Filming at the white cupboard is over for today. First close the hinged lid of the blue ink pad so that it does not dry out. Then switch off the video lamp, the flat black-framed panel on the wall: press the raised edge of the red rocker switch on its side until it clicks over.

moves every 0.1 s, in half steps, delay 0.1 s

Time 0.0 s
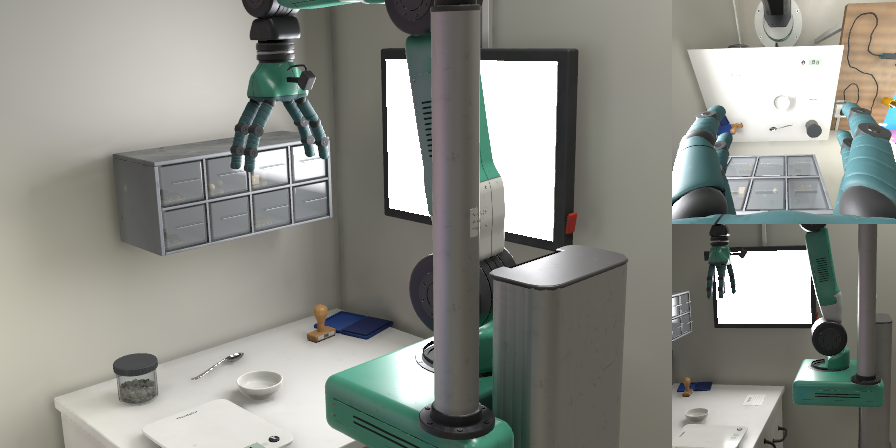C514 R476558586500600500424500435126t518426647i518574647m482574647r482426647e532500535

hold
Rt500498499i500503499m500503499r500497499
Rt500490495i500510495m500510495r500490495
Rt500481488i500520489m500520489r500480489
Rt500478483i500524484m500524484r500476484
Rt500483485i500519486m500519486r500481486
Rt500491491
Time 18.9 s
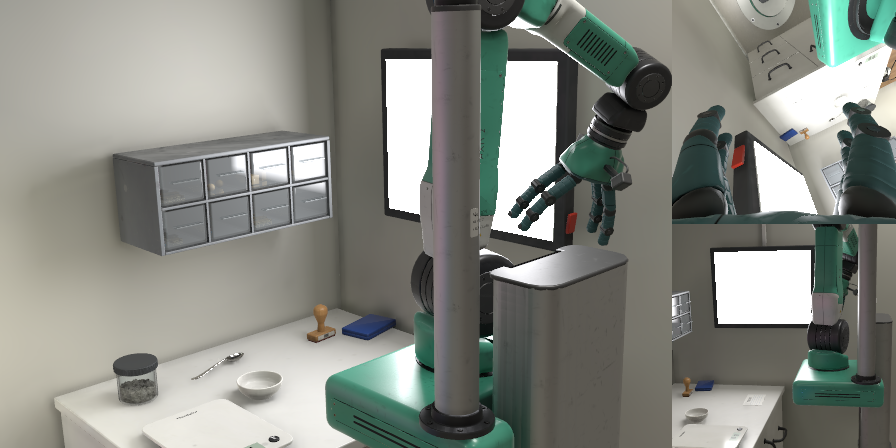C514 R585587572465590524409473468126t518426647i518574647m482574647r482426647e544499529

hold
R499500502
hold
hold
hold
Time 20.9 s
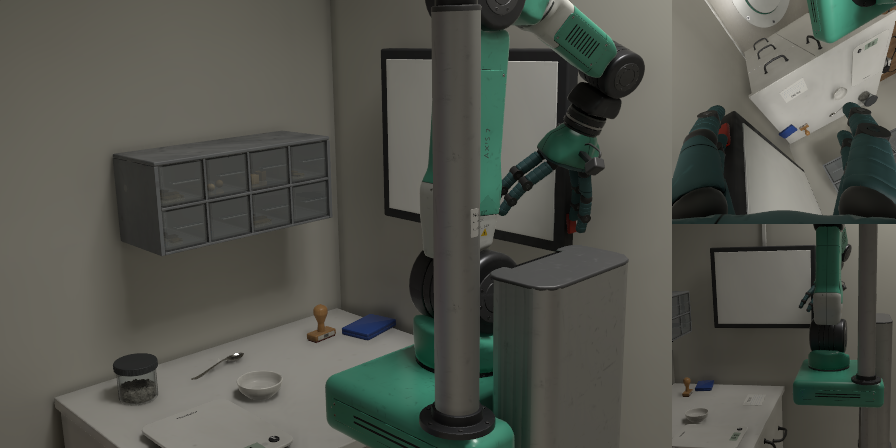C514 R580584583464591521409471471126t518425647i518574647m482574647r482421645e545499530

R519500455r500512504
R524500435r500503501
R519500428r500496498
R510498434r500494498
R504498454r500495498
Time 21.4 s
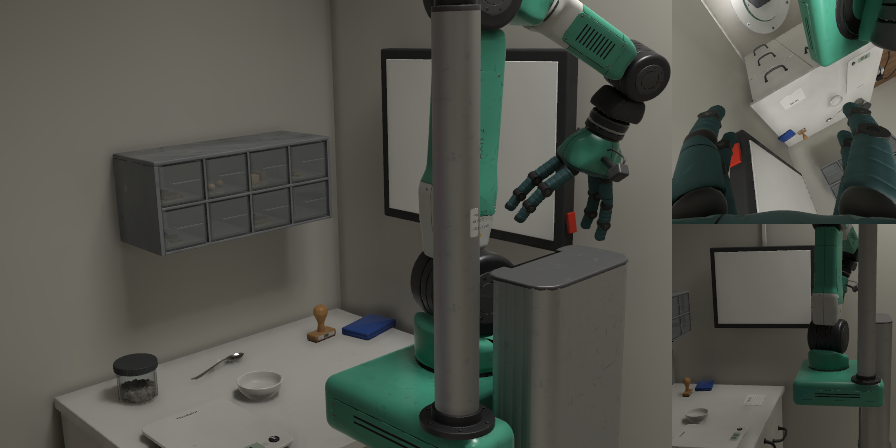C514 R584584570463590521409470470126t518426647i518574647m482574647r482430648e544499528

R501500478
hold
hold
hold
hold
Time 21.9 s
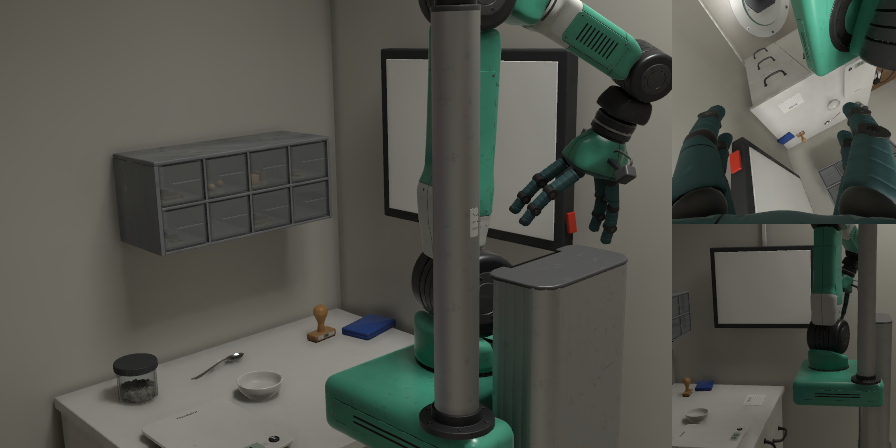C514 R584584565463591521410470470126t518426647i518574647m482574647r482426647e542499528

R500500500
hold
hold
hold
hold
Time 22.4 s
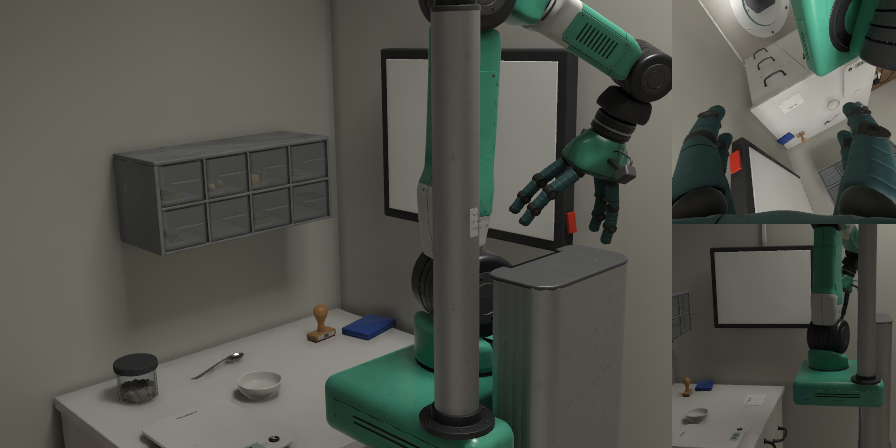C514 R584584565463591521410470470126t518426647i518574647m482574647r482426647e542499528

hold
hold
hold
hold
hold
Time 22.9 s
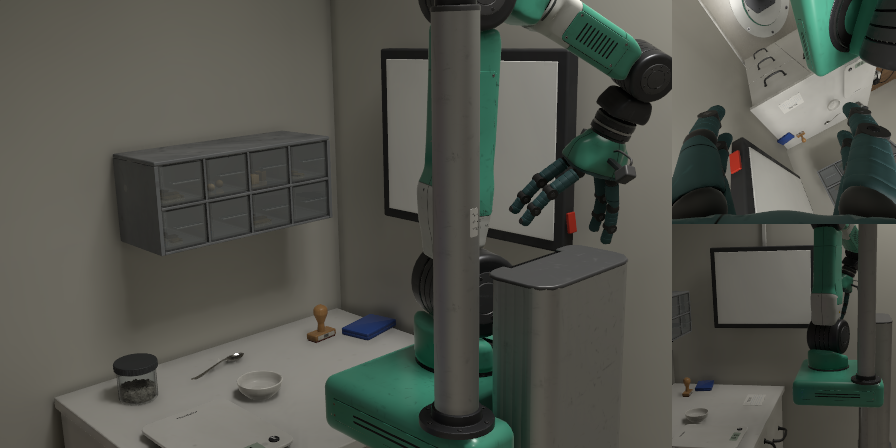C514 R584584565463591521410470470126t518426647i518574647m482574647r482426647e542499528

done
